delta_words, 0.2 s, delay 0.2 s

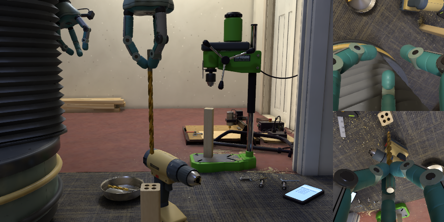R -32 -1 598, 1 100 0, -59 0 80, 3, tips 0 -7 146, 8 5 146, -11 6 146. L -276 -39 971, 35 91 -21, 87 -40 -28, 33, tips 0 25 147, 21 -13 147, -21 -13 147. Camera 458, 0 16 99, 100 1 0

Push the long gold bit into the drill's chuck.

R left 17 up 21 away 104 cw 23 close 1t500513493i481492488m518490488 L right 42 down 20 away 7 tipnear 26 ccw 21 tipright 13 open 1t500500500i501500500m499500500
